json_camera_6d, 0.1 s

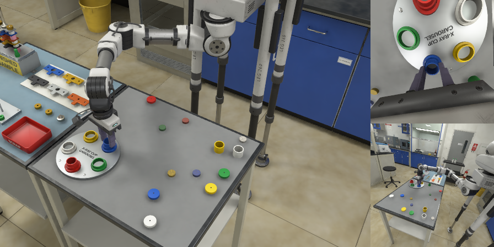R -260 56 1288, 0 73 68, -74 -46 49, 33. Base. Camera 972, 0 -73 -69
{"arm": {"position": [-0.260, 0.056, 1.288], "rotation": [-0.675, 0.503, -0.539, -0.738, -0.460, 0.495], "gripper": 0.033}, "base": [0.000, 0.000, 0.000]}

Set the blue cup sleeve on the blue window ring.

{"arm": {"position": [-0.260, 0.057, 1.288], "rotation": [-0.675, 0.503, -0.539, -0.738, -0.460, 0.494], "gripper": 0.049}, "base": [0.000, 0.000, 0.000]}
